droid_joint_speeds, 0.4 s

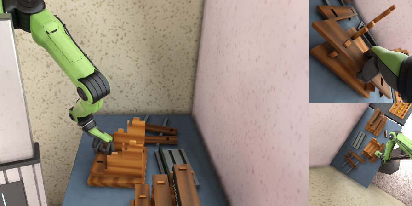R joints -53 28 108 -89 122, -35 -374 53, -33 15 -93, -37 -93 -2, 17, tips 16 31 122, 23 67 123, 6 58 123, -10 43 56. Torso joints 856. Base. Camera -1011 -169 800, 82 -37 -44, -39 -92 4

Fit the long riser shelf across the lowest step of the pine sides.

[0.01, -0.02, -0.04, 0.03, -0.01, 0.98, 0.000, 0.000, 0.000, 0.000, 0.000, 0.000, 0.000, 0.000, 0.000, 0.000, 0.000, 0.000, 0.000, 0.000, 0.000, 0.000]
